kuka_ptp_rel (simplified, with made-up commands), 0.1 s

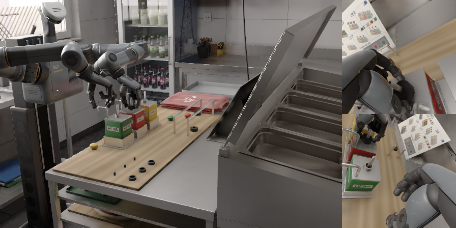R joints 82 100 -68 115 123 -61 -23, 528 -279 233, -2 -2 -100, 58 81 -3, 36, tips 17 21 124, 26 73 125, 6 73 125, -13 40 66. L joints 87 44 -76 123 58 -98 111, 507 -20 158, -1 0 -100, -96 -26 1, 21, tips 17 -21 124, 26 -72 125, 6 -44 75, -13 -40 67. Torso joints 633. Base. Camera 1389 -1451 649, -41 86 -31, 90 43 -2

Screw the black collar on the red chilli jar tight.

R: PTP_REL {A1 0.01, A2 -0.04, A3 0.00, A4 0.00, A5 -0.04, A6 -0.01, A7 0.05}
R: GRIP(36.5)
L: PTP_REL {A1 -0.07, A2 0.13, A3 0.00, A4 0.06, A5 -0.05, A6 0.15, A7 -0.18}
L: GRIP(18.6)
L: SET_index({index_x -0.2, index_y 2.7, index_z -0.4})
